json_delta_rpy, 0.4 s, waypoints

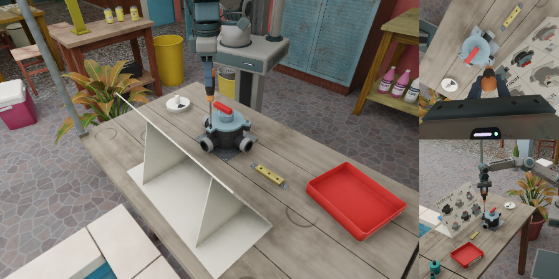R 679 253 264, 0 -1 -100, 86 51 -1, 30. Camera 1201 613 581, -63 -44 -65, -55 83 -3

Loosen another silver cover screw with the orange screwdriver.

{"arm": {"position": {"x": 1.4, "y": 0.5, "z": 2.0}, "rotation": {"roll": 0.5, "pitch": -0.1, "yaw": 44.4}, "grip": 0.18}}
